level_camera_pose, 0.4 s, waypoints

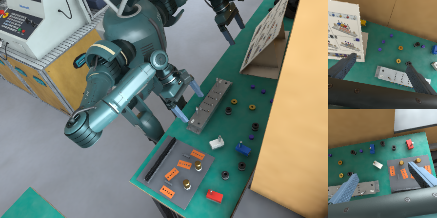R -15 660 544, 45 86 -26, -50 0 -86, 110. L 204 660 916, 44 86 -26, -51 0 -86, 110. Base. Camera 961, -13 76 63, 99 17 0
R496665386545586474450500414110 L551665479544586474449500414110 B500500500

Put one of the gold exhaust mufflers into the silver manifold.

R496665386545585474450500414110 B509488509
